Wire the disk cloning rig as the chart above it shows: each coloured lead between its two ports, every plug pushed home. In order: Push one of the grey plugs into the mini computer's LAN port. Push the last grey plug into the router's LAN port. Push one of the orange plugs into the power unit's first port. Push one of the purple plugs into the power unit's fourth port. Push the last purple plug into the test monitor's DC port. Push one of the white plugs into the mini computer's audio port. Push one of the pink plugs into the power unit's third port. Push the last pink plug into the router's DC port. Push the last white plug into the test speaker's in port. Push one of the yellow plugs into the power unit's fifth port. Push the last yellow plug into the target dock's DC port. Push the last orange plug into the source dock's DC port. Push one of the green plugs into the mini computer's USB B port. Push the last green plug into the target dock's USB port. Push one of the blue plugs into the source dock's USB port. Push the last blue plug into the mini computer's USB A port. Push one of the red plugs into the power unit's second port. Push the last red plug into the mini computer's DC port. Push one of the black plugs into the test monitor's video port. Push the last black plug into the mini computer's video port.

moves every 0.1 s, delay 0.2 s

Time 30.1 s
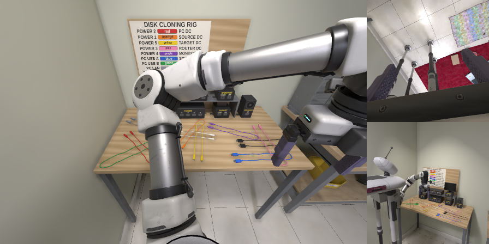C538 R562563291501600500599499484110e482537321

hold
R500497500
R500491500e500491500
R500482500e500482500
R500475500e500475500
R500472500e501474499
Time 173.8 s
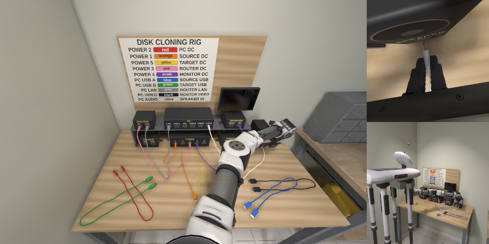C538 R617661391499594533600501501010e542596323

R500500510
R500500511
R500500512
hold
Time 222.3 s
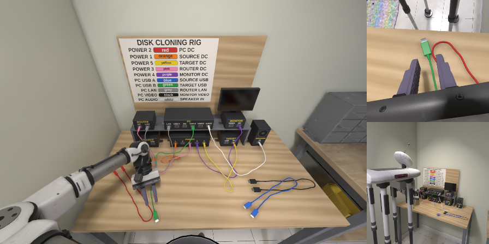C538 R464658309521578441406500467028e412585267

R510513479500494500500e497504483
R506514485500496500500e498504488
R504514493500498500500e500508496
R501512498
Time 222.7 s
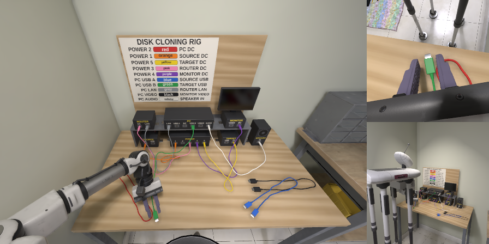C538 R468662300525578443408500460028e411586260

R499510502
R498508505
R497504508
R496502510
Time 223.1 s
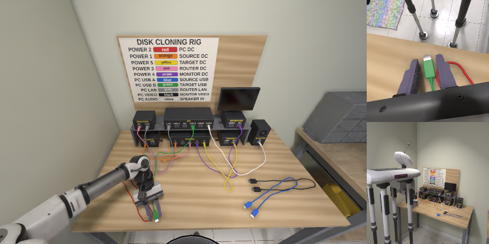C538 R468667299526578443409500459028e411589259

R496503508501500500472
hold
hold
hold
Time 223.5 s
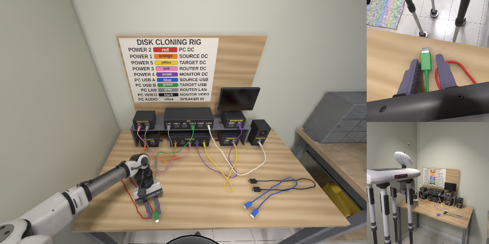C538 R467667301526577442409500459028e411590261

hold
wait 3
R501493502
R502481502
R504465502501498500500e498480495
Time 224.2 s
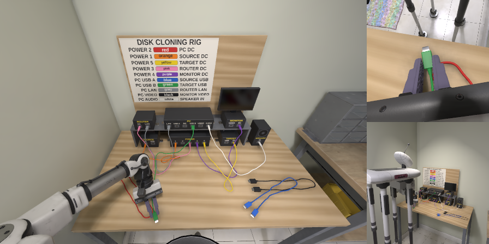C538 R467667302525577442409499459016e411590261

R508453502501496500500e498474495
R516446506502491501500
R525446509503485502500e500472494
R533453512503479503500e501473496
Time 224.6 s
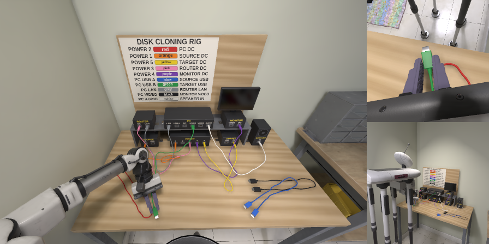C538 R468655303527579444410500457016e411583259

R537460514504476503500e502475497
R540468516504473503500e502481498
R541474517504471503500e503481500
R542479518503470503500e504479504
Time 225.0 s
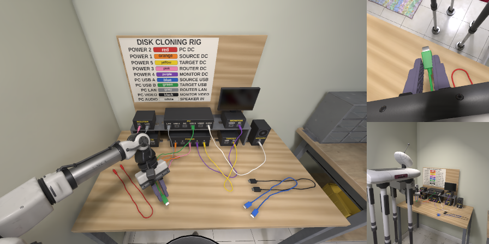C538 R480636307536583457424499436016e411572257

R543483519502469504500e506476510
R544486519502469504500e510470515
R545489519502470505500e513468522
R546492520501470504500e514476529
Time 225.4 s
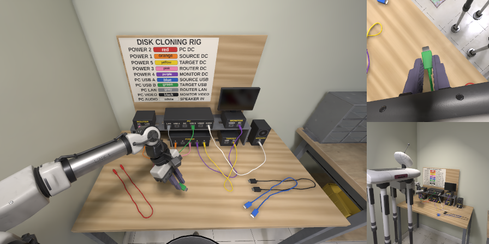C538 R497627314544587477455500411016e413563259

R546494521500470504500e515485537
R546496521500469503500e516495542
R546497522500469502500e518502547
R547499521500469500500e523501549
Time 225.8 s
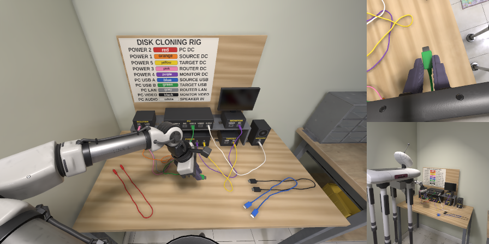C538 R514624322543590497495499400016e418553270

R547501522500470500500e527503553
R546503522500470500500e533509556
R546505523500469500500e541504556
R545507524500469500500e550497553
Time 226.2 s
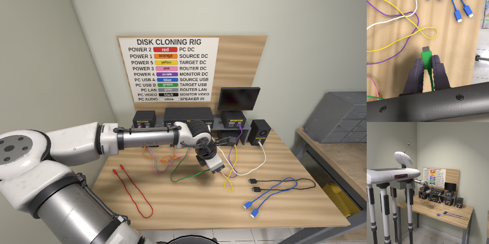C538 R533623331538591515536500407016e427553290

R544507524500469500500e553505551
R544509524501469499500e556512548
R543511525502469499500e560508542
R542513526504470498500e563503535
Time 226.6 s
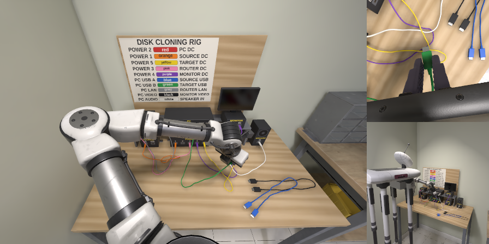C538 R551625340529591529571500430016e446555311

R540515527505470498500e563507530
R539519529506472498500e564511525
R537523532507474498500e563515520
R529527534507479499500
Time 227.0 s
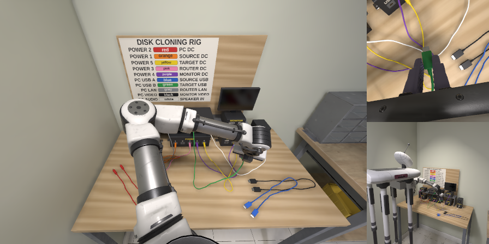C538 R568630350516589543594500465016e470558326

R519530535507483499500
R508533542507488500500e526523507
R499535548508492500500e515523505
R488533548507496500500e502520503
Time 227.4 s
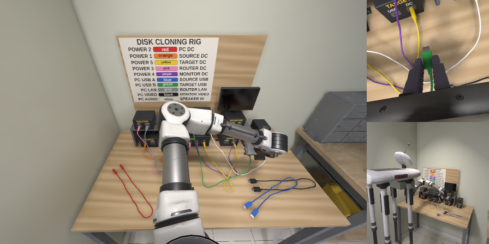C538 R580640363503584554600500495016e491565333

R478529542506498500500e489516501
R467522532e477510499
R461517522e470505497
R469513516
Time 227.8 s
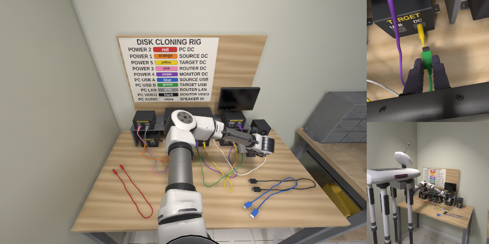C538 R578651379499579561600500502016e494573334

R483512514
R495507510
hold
hold
